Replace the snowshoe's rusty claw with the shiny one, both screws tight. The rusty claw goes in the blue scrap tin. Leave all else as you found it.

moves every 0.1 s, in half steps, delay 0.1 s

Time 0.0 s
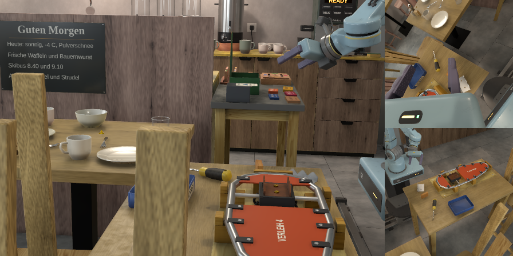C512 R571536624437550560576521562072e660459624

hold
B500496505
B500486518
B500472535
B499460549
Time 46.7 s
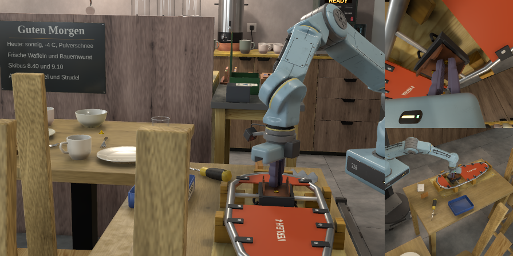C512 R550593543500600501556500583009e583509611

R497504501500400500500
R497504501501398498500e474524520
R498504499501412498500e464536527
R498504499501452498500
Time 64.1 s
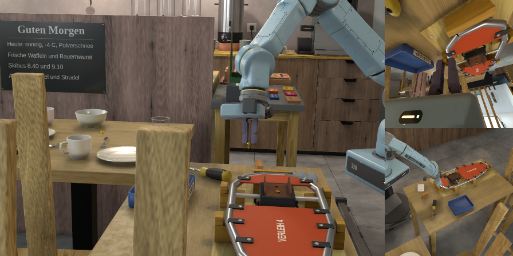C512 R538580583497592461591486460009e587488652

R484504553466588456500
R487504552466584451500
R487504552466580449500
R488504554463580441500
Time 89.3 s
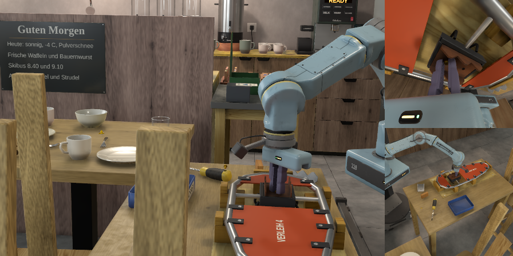C512 R548593532500600500439500579009e610517579

R500500496500404500500
R498500495500392500500e472492524
R500502496502388501500
R500502496502388501500
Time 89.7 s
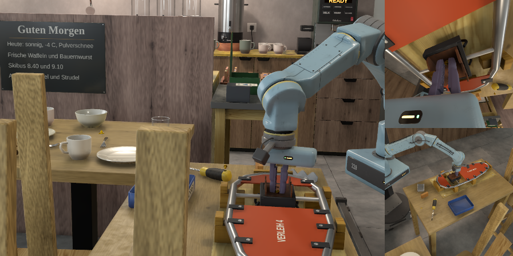C512 R548593531500600499402500519008e606515582

R502502496502390501500
R502502496500388500500
R502502496500390500500
R504502497502390501500
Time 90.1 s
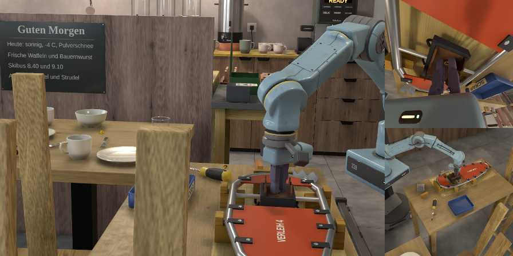C512 R548593530501600499427500432008e600514587

R503502499501388503500
R503502499499388502500
R504502500500388500500
R504502502502388501500
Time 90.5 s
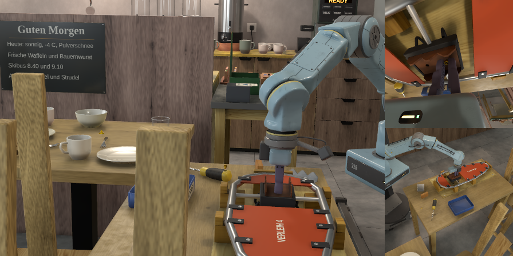C512 R549593530500600499493499400008e597513590

R504504502501390503500
R501504503499392502500
R501504503500394500500
R501504503502392501500
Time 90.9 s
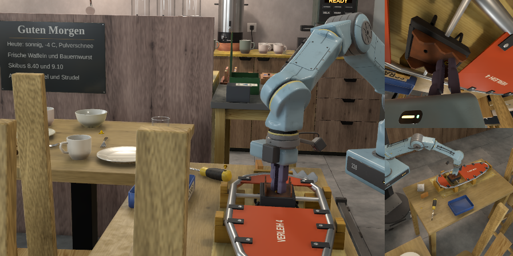C512 R550593531500600499568499427008e594513594

R501504503502392501500
R501504503500394500500
R498504504500394500500
R498504504500396500500
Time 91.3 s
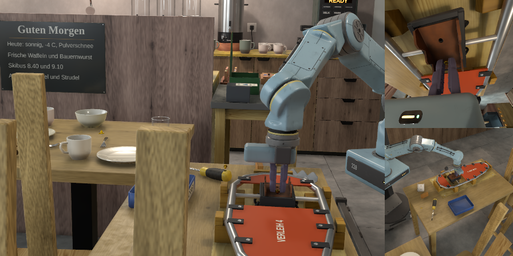C512 R550593532500600500600500499008e590513597

R498504504500394500500
R497504501500394500500e479512519
R497504501500396500500
R497504501500396500500
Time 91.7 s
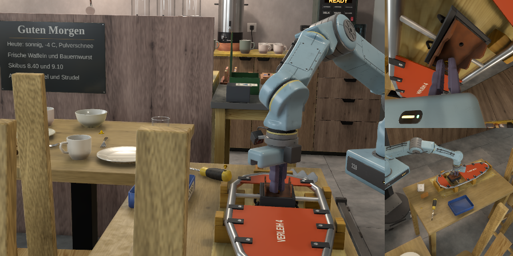C512 R549593532500600500571500570008e586515600

R497504501502398501500
R498504499502398501500
R496506498500398500500e480520512
R498506499501406498500e469532522
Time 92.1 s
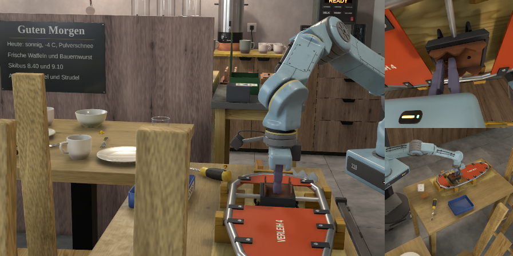C512 R548593532500600499491501600008e582518603

R498506499501444498500
R500506500500480500500
hold
hold
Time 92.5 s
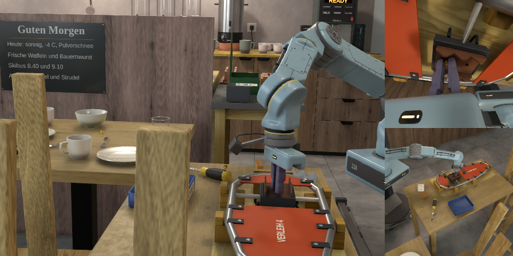C512 R548593532500600499466501594008e580521605

R499506502503500499510
R501506503503508499506
R502506505500544500500e514482489
R504504505500582500500
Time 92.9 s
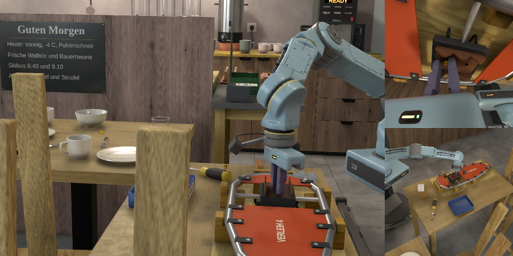C512 R548593532500600499472501596015e580521605

R505500503500600500500
R504500500498604499500
R506500501498604499500
R505500498500600500500
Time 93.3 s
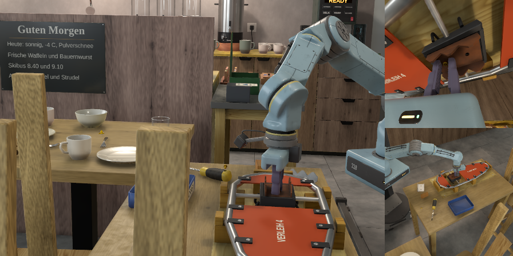C512 R549593533500600499544501590015e583517603

R506498496500600500500
R505500496498602499500
R505500496498602499500
R503500495500604500500
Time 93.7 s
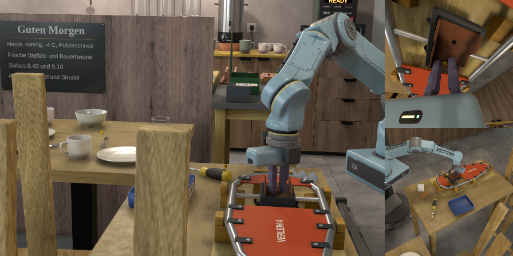C512 R550593532500600499594500535015e587514601

R502500492500606500500
R499500493498608499500
R498500495499604497500
R498500495501608498500
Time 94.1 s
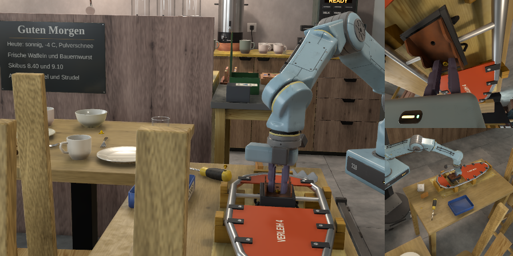C512 R550593531500600499590500457015e591513597

R496500494500610500500
R496500494500612500500
R496498495498612499500
R495500497498610499500
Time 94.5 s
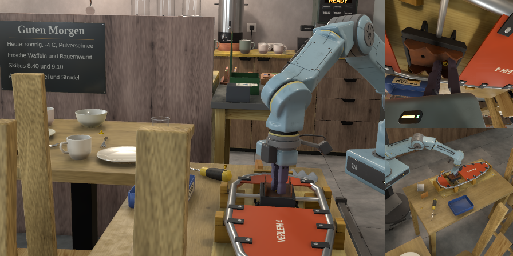C512 R550593529500600499518499402015e596514591

R494500499498610499500
R493502501499610497500
R493500501499610497500
R495498502500610500500
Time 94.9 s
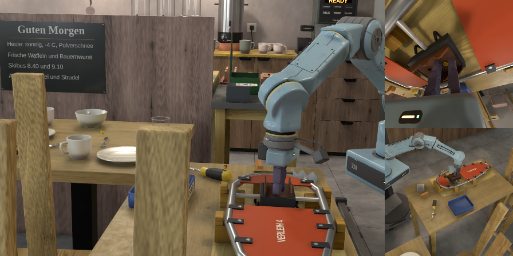C512 R548593529500600499447500415015e598514588

R494500504500610500500
R495500506498612499500
R496500507498612499500
R499500506498610499500
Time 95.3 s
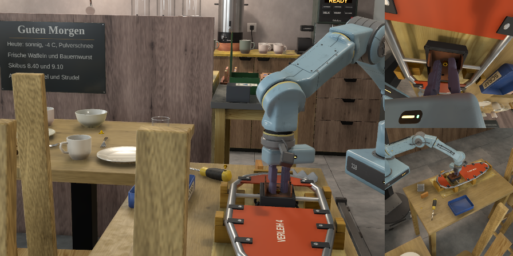C512 R547593530500600499401500484015e602515584

R499500506498610499500
R499500506498614499500
R502500505498604499500
R503502504501576498500
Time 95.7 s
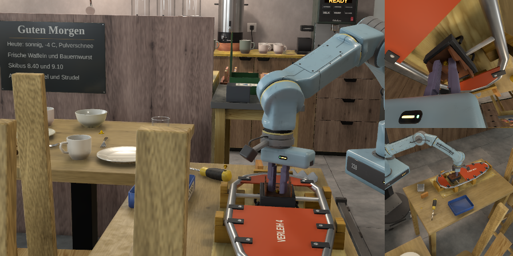C512 R547593532500600499428500569015e608516580

R502500501500546500500
R500500500500522500500
hold
R500500500
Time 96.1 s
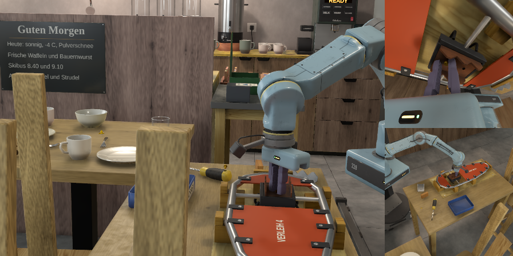C512 R547593532500600500445500584015e609517579

hold
R500500500500498500485
R501500498
R502498496500498500500
R502498496500486500500
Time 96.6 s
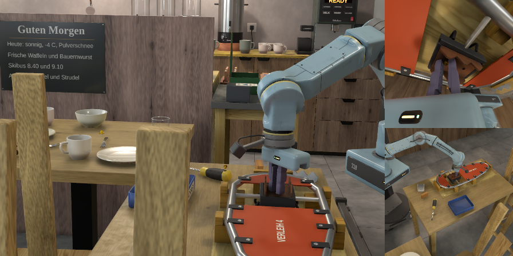C512 R547593532500600500444500583010e609517579

R502500496500468500500
R500500496500436500500
R500500496500406500500e478492520
R501500494500390500500
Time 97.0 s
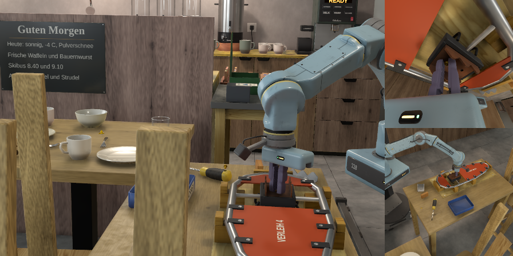C512 R547593531500600500425500566009e608516580

R503500495500388500500
R503500495502386501500
R505500496502386501500
R505500496500388500500
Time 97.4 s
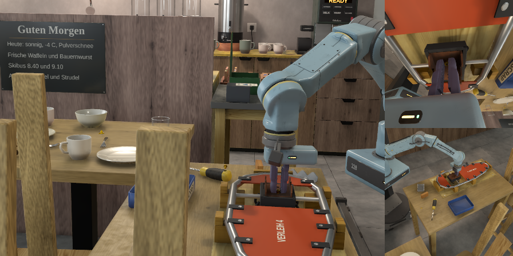C512 R548593530500600500401500488009e603515584

R505500498500390500500
R505500498500390500500
R504500500502386501500
R504500500502388501500
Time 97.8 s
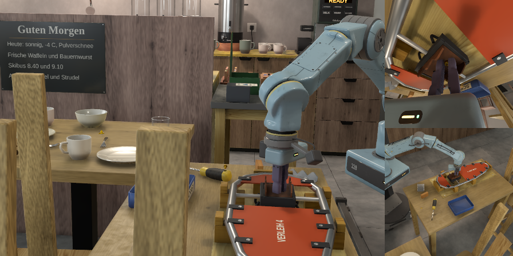C512 R549593530500600499453500412009e599514589

R505500503500392500500
R505500503499390502500
R503502504501390503500
R503502504502392501500
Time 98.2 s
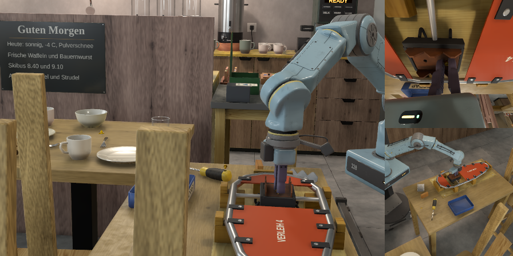C512 R550593530500600499534499406009e595513593

R503502504502392501500
R500500504500392500500
R500500504500394500500e475504523
R498500504500396500500
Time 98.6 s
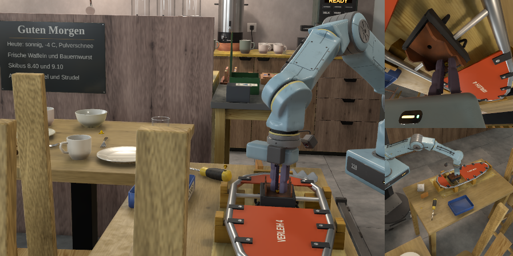C512 R550593531500600500592500460009e591513597

R498500504500394500500
R496500503500396500500
R496500503499396502500
R497498501499400502500
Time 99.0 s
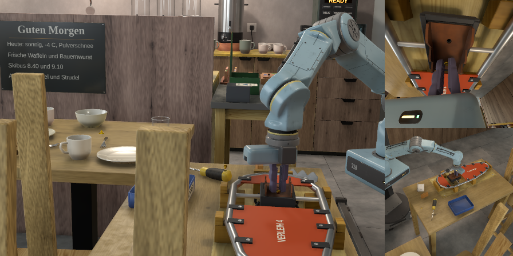C512 R550593532500600500596500529009e588514599

R496498500500400500500
R496498500500398500500
R496498498500398500500
R496498498502400501500
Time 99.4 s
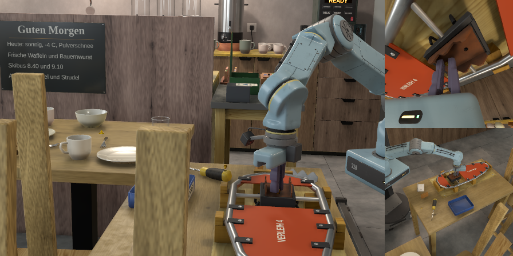C512 R549593532500600499549500587009e585516602

R496500498502400501500e478522513
R497500496500402500500e465534525
R499500497498436499500
hold
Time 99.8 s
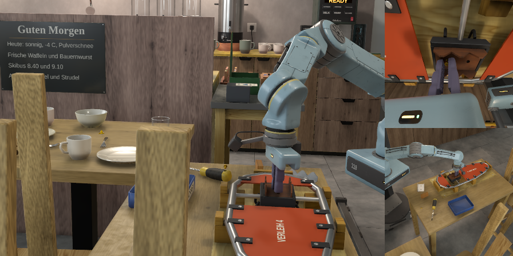C512 R548592532500600500471500596009e579521606

R500500500
R500500500501500498500
hold
hold
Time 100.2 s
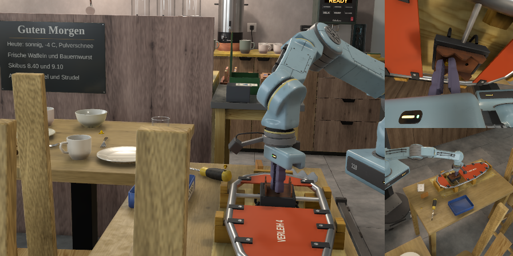C512 R548592532500600499466501594009e579521606

R500486500e498498504
R501466503500504500500
R500438509497526501500
R499420520497552501500
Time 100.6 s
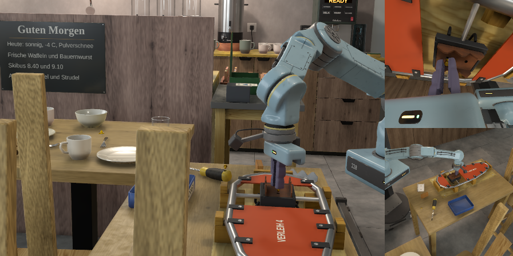C512 R548589532500600499467501594009e579520606

R494440546494572499500e519430541
R492472572490586497500e528414555
R491494583488594494500e536414552
R491502579486598493500e530430551
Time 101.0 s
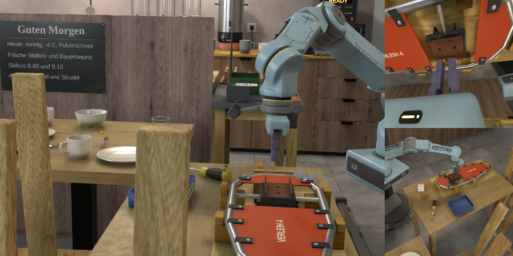C512 R547577541499600495517505598009e584505614

R491506574482598491500e518446556
R491508574480602487500
R492506568480602483500
R492506563477600479500
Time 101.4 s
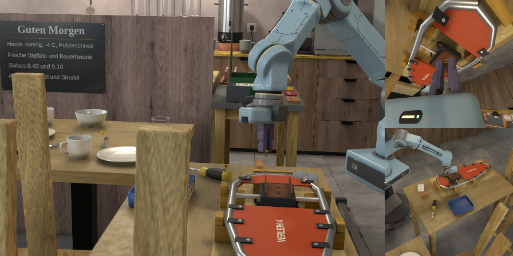C512 R545578558499598483580511558009e589492627

R492506563474600476500
R492506563473598473500
R494506560472596468500
R494504560470594462500
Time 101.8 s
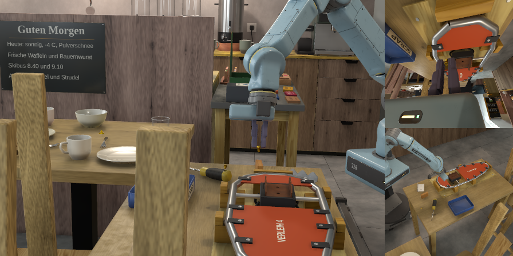C512 R543579572497594466599498486009e592486639

R493504557468590457500
R492504559465590453500
R494504560465584451500
R494504560465582446500
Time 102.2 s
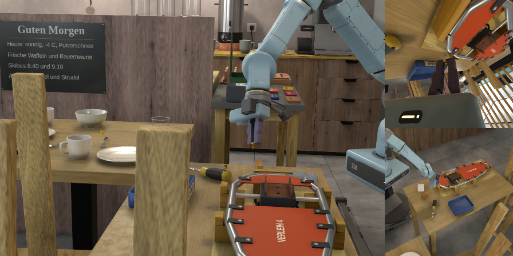C512 R542580585495585448561461431009e591484653

R493504562463578441500
R494502560460572437500
R493504562458570432500
R492506563459564427500
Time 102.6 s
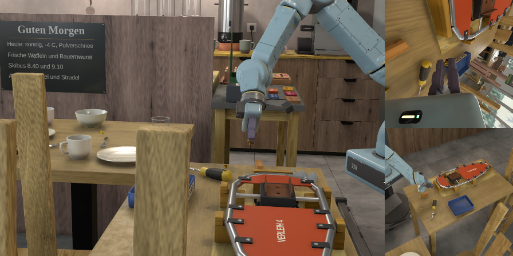C512 R540581600493568427481428434009e589489677

R493510566459558425500
R493516571457554422500
R493526571455548421500
R491540570454542418500
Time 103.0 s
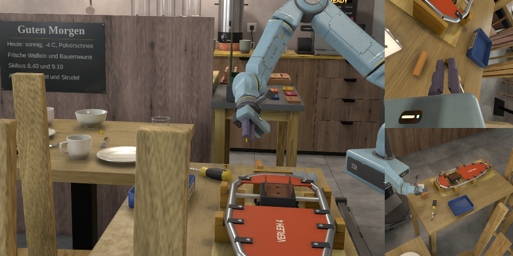C512 R538583615492547412420445478009e586498691

R492552563457534422500
R495564554462524429500
R497568541474514453500
R497566532489506481500
